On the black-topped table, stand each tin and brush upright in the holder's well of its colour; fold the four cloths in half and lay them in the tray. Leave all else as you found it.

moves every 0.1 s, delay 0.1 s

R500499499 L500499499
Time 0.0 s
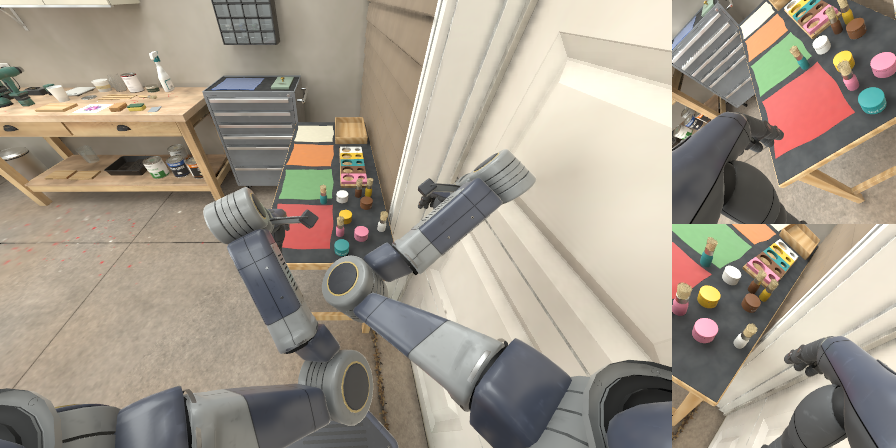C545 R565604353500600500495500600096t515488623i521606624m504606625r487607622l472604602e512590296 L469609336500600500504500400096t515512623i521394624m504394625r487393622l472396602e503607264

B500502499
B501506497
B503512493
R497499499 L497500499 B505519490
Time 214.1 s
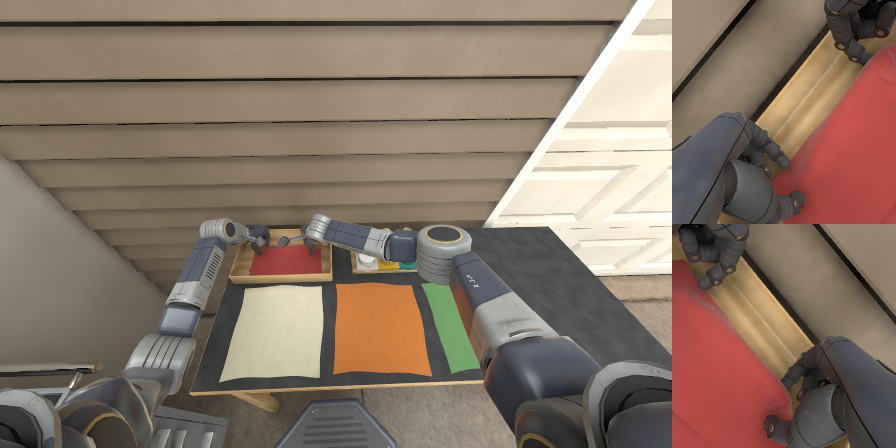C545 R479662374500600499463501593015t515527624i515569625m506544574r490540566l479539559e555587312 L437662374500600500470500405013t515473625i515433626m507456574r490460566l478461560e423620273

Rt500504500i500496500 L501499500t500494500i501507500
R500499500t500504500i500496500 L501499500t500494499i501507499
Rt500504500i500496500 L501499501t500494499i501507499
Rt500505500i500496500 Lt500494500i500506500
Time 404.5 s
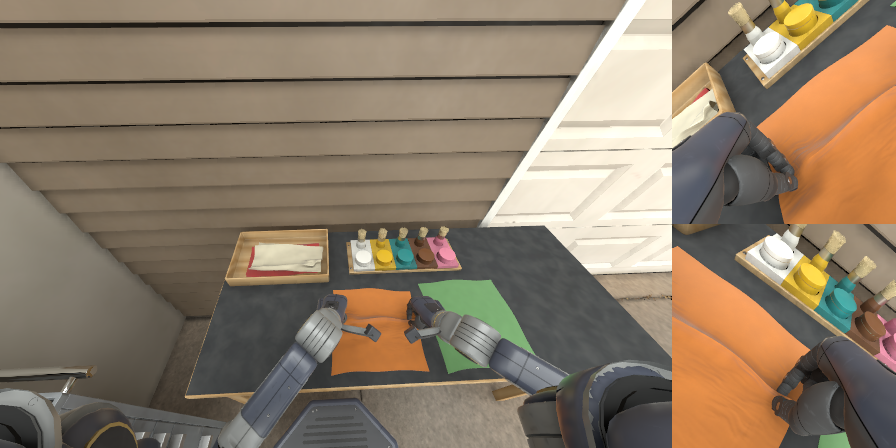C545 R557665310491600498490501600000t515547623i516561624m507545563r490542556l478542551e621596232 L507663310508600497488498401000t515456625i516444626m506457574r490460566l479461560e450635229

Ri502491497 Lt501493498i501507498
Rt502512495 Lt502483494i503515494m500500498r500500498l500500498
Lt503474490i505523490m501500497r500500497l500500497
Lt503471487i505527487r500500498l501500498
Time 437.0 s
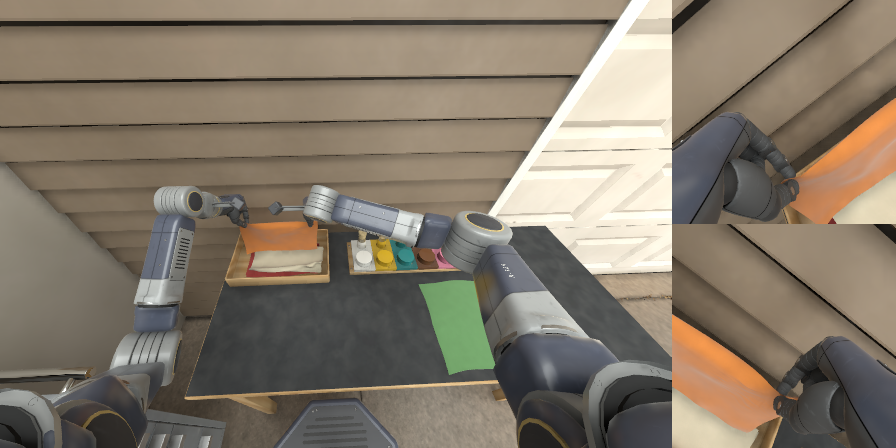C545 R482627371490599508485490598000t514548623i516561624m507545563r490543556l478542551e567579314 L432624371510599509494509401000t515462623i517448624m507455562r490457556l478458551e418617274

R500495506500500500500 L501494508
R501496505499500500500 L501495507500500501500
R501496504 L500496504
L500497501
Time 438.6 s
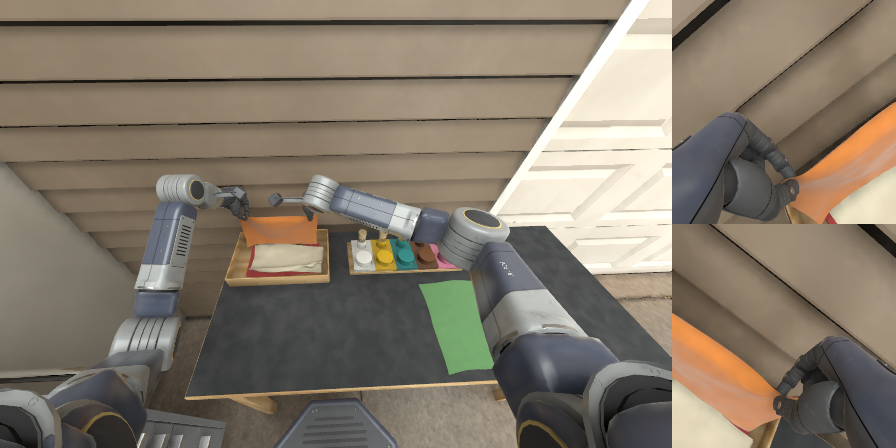C545 R482625375490599507485491598000t514548623i516561624m507545563r490543556l478542551e565578314 L432622375509599507494508401000t515462623i517448624m507455562r490457556l478458551e417613279

hold
hold
hold
hold
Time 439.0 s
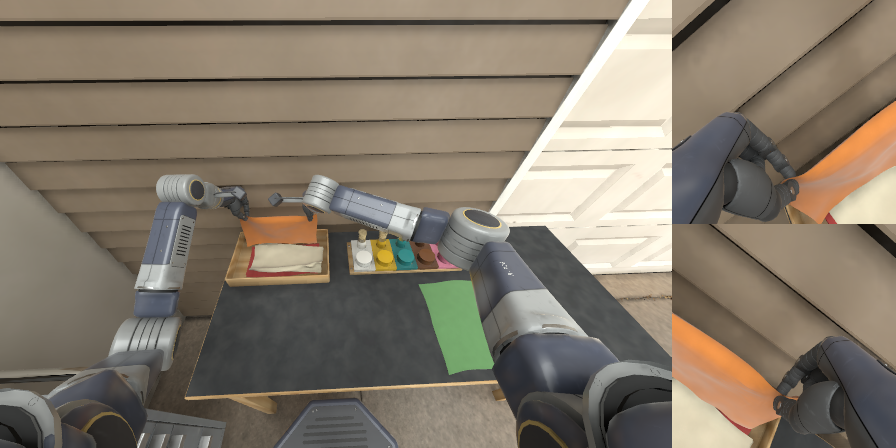C545 R482625375490599507485491598000t514548623i516561624m507545563r490543556l478542551e565578314 L432622375509599508494508401000t515462623i517448624m507455562r490457556l478458551e417613279

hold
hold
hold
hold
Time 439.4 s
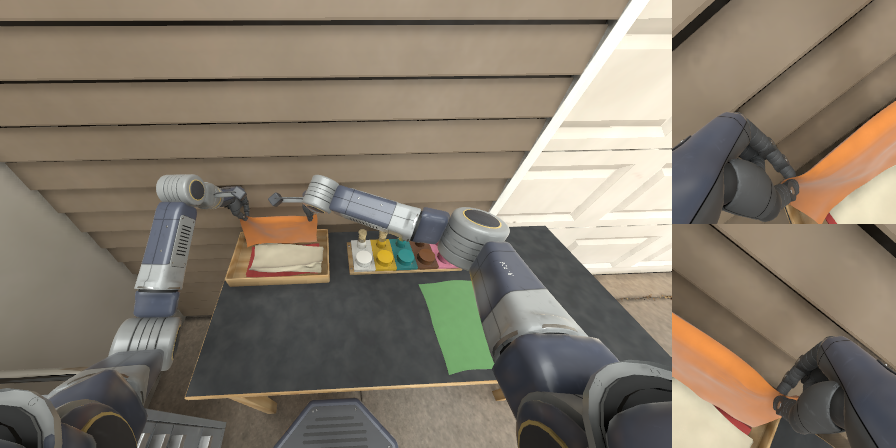C545 R482625375490599507485491598000t514547623i516561624m507545563r490543556l478542551e565578314 L432622375509599508494508401000t515462623i517448624m507455562r490457556l478458551e417613279

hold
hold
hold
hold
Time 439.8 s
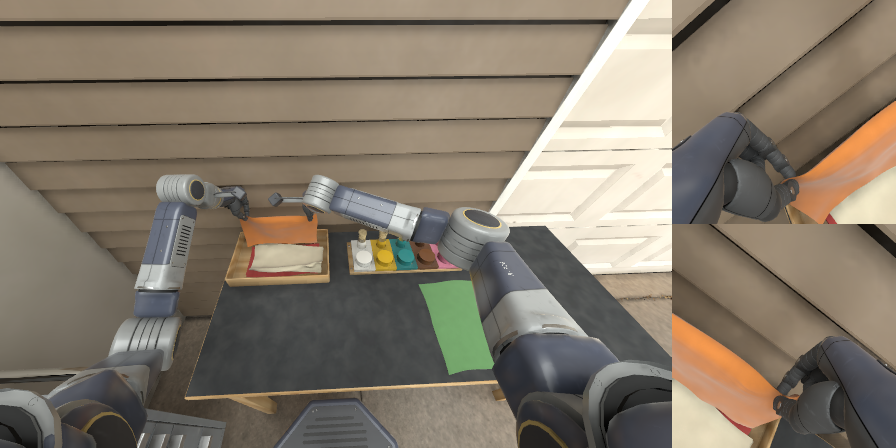C545 R482625375490599507485491598000t514547623i516561624m507545563r490543556l478542551e565578314 L432622375509599508494508401000t515462623i517448624m507455562r490457556l478458551e417613279

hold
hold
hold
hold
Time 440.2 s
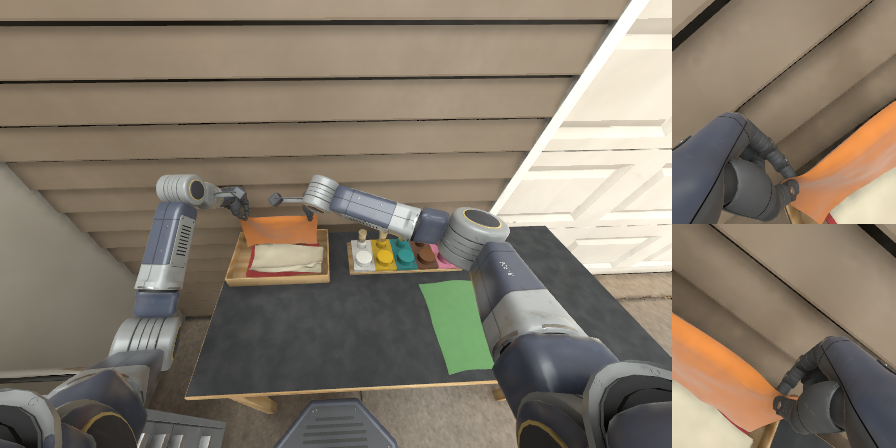C545 R482625375490599507485491598000t514547623i516561624m507545563r490543556l478542551e565578314 L432622375509599508494508401000t515462623i517448624m507455562r490457556l478458551e417613279

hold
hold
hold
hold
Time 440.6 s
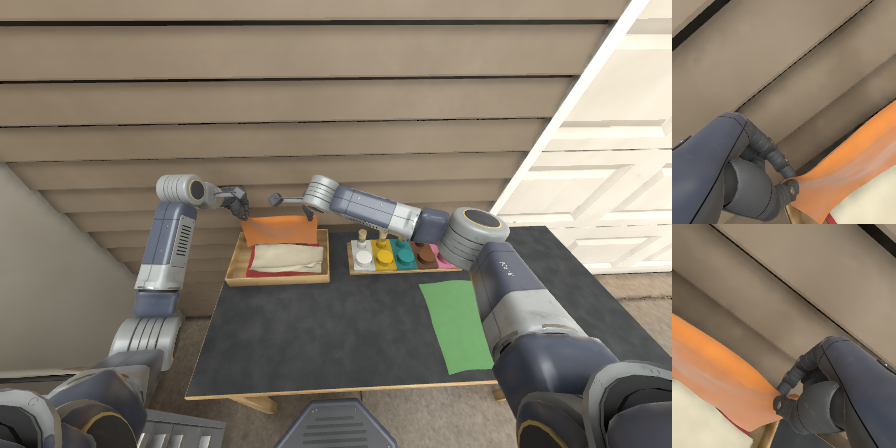C545 R482625375490599507485491598000t514547623i516561624m507545563r490543556l478542551e565578314 L432622375509599508494508401000t515462623i517448624m507455562r490457556l478458551e417613279

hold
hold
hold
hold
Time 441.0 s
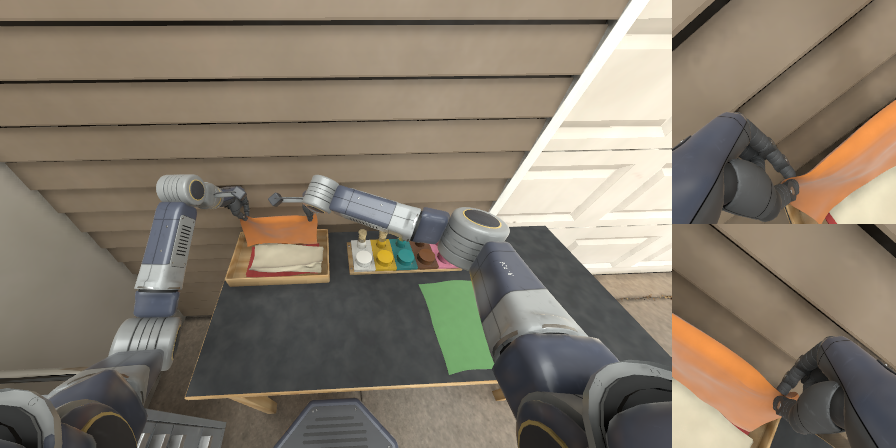C545 R482625375490599507485491598000t514547623i516561624m507545563r490543556l478542551e565578314 L432622375509599508494508401000t515462623i517448624m507455562r490457556l478458551e417613279

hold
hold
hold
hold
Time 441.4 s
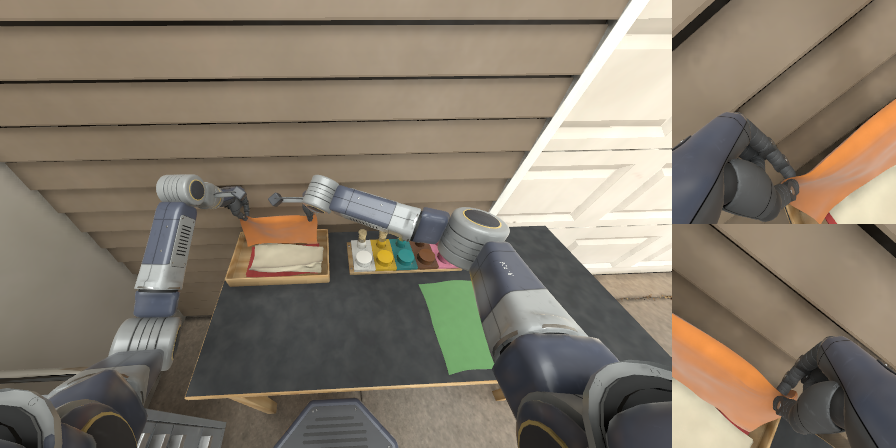C545 R482625375490599507485491598000t514547623i516561624m507545563r490543556l478542551e565578314 L432622375509599508494508401000t515462623i517448624m507455562r490457556l478458551e417613279

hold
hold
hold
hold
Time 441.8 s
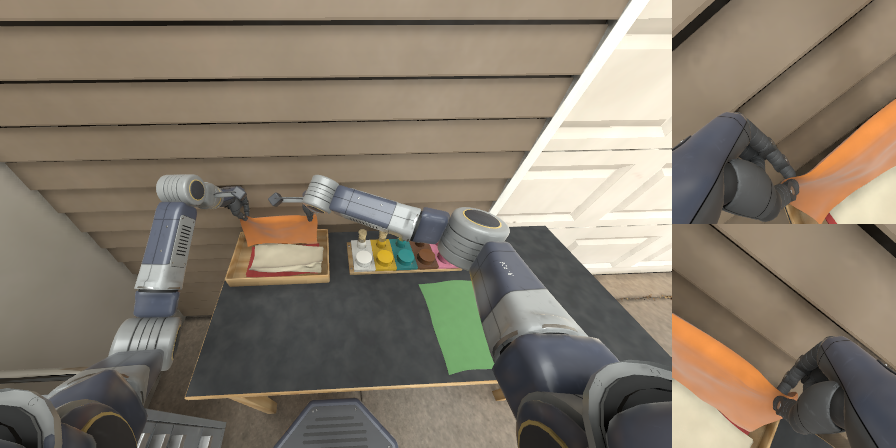C545 R482625375490599507485491598000t514547623i516561624m507545563r490543556l478542551e565578314 L432622375509599508494508401000t515462623i517448624m507455562r490457556l478458551e417613279

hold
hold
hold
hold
